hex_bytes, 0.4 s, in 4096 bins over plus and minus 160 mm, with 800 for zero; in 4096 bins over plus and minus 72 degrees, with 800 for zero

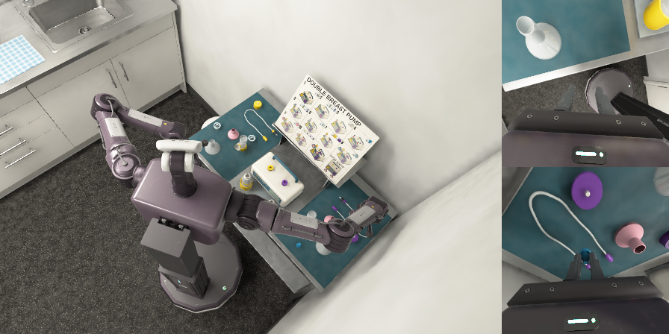R 592 1491 497, -7 95 29, -99 -2 -14, 16. L -145 1489 733, 28 96 6, 38 -5 -93, 39. Base. Camera 1553, 6 90 44, 100 -7 0

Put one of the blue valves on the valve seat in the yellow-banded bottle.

72E9A37A27C97CA800DF28027FB803800800800A59800800800
